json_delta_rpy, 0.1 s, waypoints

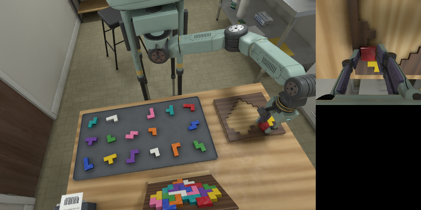R 689 373 44, 0 0 -100, -100 2 0, 40. Base. Camera 942 -56 704, -56 0 -83, 14 98 -10

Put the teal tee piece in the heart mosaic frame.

{"arm": {"position": {"x": -28.5, "y": -56.5, "z": 30.0}, "rotation": {"roll": 0.0, "pitch": -0.1, "yaw": -13.3}, "grip": 0.38}, "base": {"forward": 0.2, "left": -0.1, "turn_left": 0.0}}
